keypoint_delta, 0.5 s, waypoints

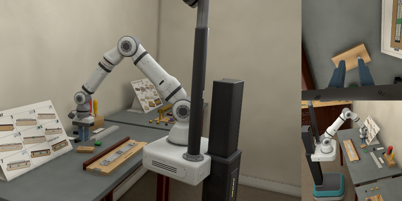R -345 507 1419, 1 100 0, -91 1 40, 24. Base. Camera 587, 1 20 98, 100 -3 0

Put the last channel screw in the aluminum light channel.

R489512513498500503498500501
